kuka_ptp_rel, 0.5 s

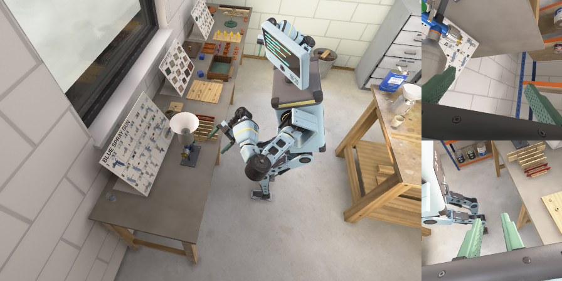R joints 115 111 -66 117 -33 95 -64, 260 -406 1167, 9 73 -68, 99 -11 1, 30. L joints 127 65 -95 142 51 -115 -70, 431 371 1091, 56 57 -60, -71 70 0, 110. Torso joints 438. Base. Camera 315 1094 2079, 12 -59 -79, -98 -21 1

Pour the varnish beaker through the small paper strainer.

R: PTP_REL {A1 0.14, A2 0.17, A3 0.35, A4 0.61, A5 0.14, A6 -0.15, A7 0.50}
L: PTP_REL {A1 0.05, A2 0.73, A3 0.00, A4 0.36, A5 -0.15, A6 0.29, A7 -0.23}
SET_base({forward 63.1, left -55.5, turn_left 0.20})
